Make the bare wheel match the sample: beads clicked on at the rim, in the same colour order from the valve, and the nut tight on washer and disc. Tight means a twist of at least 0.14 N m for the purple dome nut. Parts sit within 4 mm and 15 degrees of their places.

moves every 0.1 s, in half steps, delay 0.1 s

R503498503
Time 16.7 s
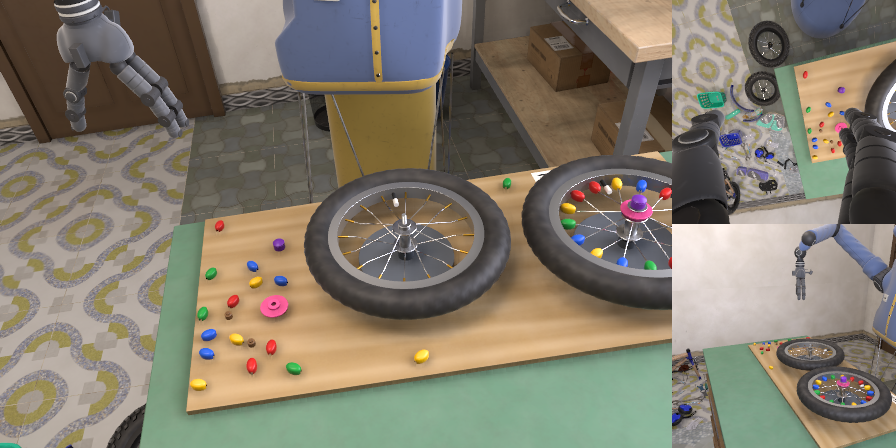C542 R401624458500600501598500482152t500408677i515590678m485590678e338515546

hold
hold
R503496500
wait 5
R503498503t500501500i500499500m500499500
R503502503t500509500i500491500m500491500
R501506501t500512500i500488500m500488500
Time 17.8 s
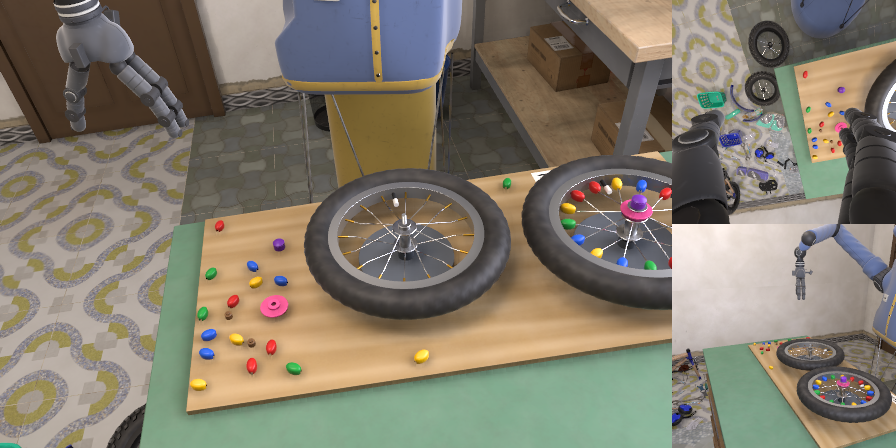C542 R401624458500600501598500482152t500408677i515590678m485590678e338515546

Rt500511499i500489499m500489499
Rt500508499i500490499m500490499
Rt500506500i500489500m500489500
Rt500506500i500488500m500488500
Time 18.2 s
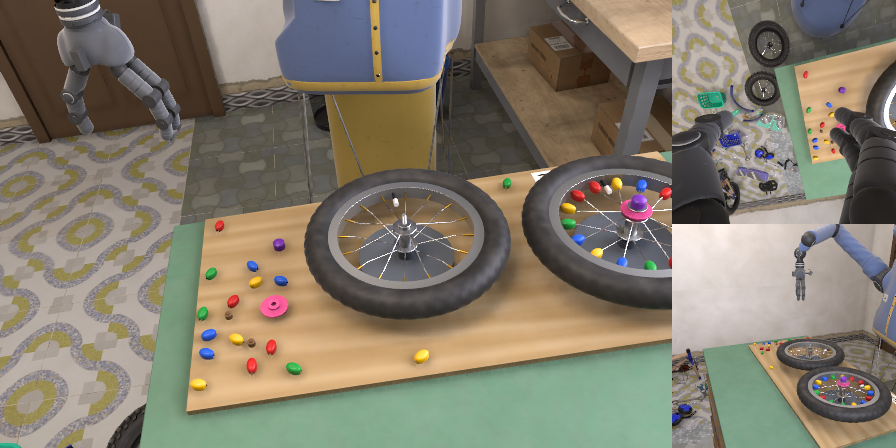C542 R400625458500600501598500482130t500422676i515575678m485575678e338516545

R504498502t500506500i500488500m500488500
Rt500507500i500488500m500488500
R506496503t500508500i500488500m500488500
Rt500509500i500488500m500488500
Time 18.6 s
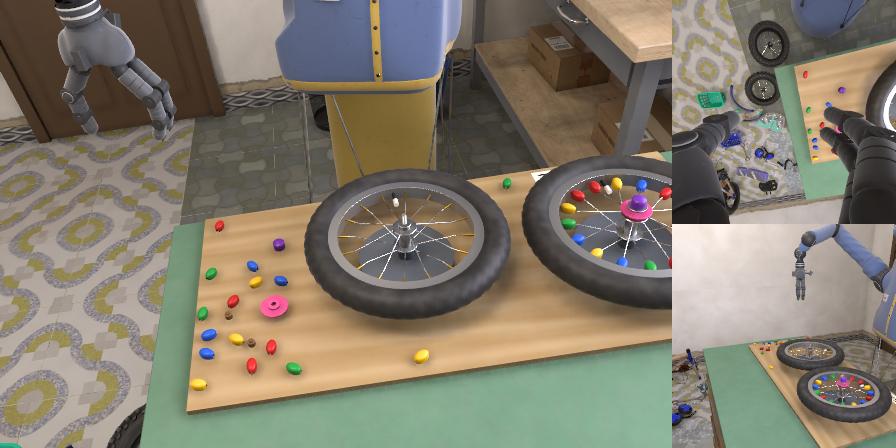C542 R401625458500600501598500482107t500430677i515560678m485560678e338516545

R506496503t500509500i500488497m500488497
Rt500509500i500488492m500488492
Rt500510500i500487486m500487486
Rt500510500i500488486m500488486
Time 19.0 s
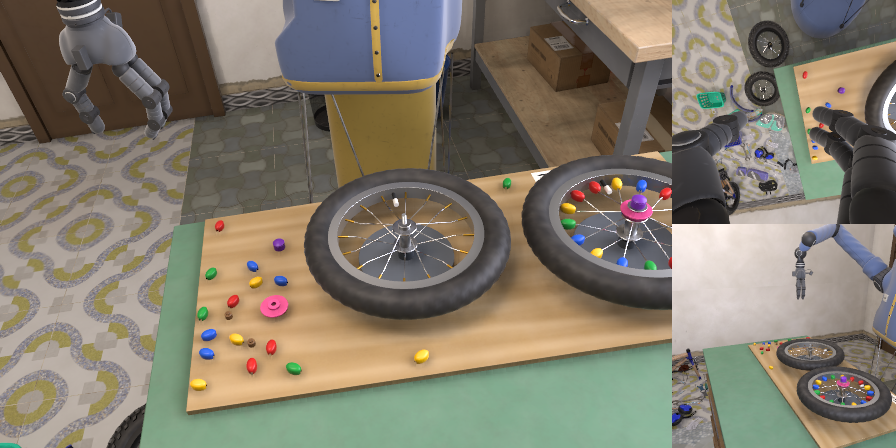C542 R401625458500600501598500482081t500441677i515544675m485544675e338516545

Rt500511495i500489490m500489490
Rt500512489i500490495m500490495
Rt500512485i500493499m500493499
Rt500512487i500495500m500495500
